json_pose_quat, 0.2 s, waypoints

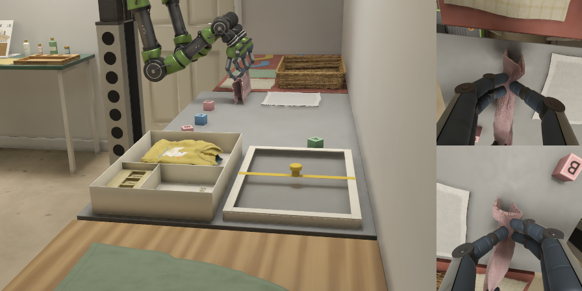R 500 -172 121, 0 0 -100, -95 -31 0, 2, tips 0 -10 142, 12 9 144, -12 10 145. L 502 4 123, -1 0 -100, 100 2 -1, 1, tips 0 8 142, 12 -10 145, -12 -10 145. Base. Camera 901 -2370 560, -21 92 -32, 98 21 -3
{"right": {"position": [0.500, -0.172, 0.121], "rotation": [0.000, 0.811, -0.586, -0.002], "gripper": 0.002, "thumb": [0.000, -0.010, 0.142], "index": [0.012, 0.009, 0.144], "middle": [-0.012, 0.010, 0.145]}, "left": {"position": [0.502, 0.004, 0.123], "rotation": [0.002, -0.700, -0.714, 0.005], "gripper": 0.001, "thumb": [0.000, 0.008, 0.142], "index": [0.012, -0.010, 0.145], "middle": [-0.012, -0.010, 0.145]}, "base": [0.000, 0.000, 0.000]}

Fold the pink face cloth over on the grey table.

{"right": {"position": [0.519, -0.172, 0.135], "gripper": 0.000, "thumb": [0.000, 0.007, 0.134], "index": [0.012, -0.004, 0.138], "middle": [-0.012, -0.004, 0.139]}, "left": {"position": [0.521, 0.005, 0.137], "rotation": [0.002, -0.700, -0.714, 0.004], "gripper": 0.000, "thumb": [0.000, -0.009, 0.133], "index": [0.012, 0.005, 0.138], "middle": [-0.012, 0.004, 0.139]}}
